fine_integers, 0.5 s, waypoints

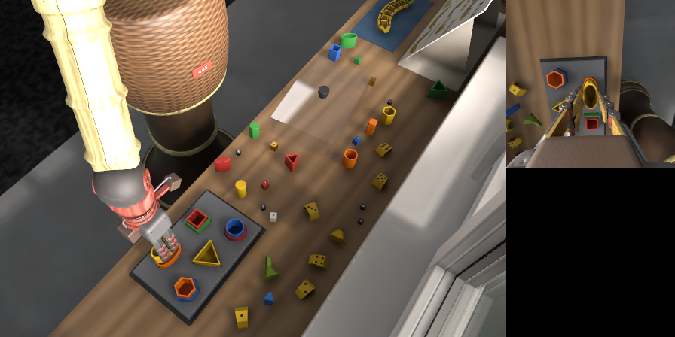R 483 -353 859, -1 1 -100, -98 -18 0, 31. Base. Camera 859 -409 1684, -39 34 -85, 68 74 -2
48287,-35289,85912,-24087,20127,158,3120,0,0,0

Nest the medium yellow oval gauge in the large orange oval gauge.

48308,-35112,85226,-24098,20125,111,18,-3,0,-1
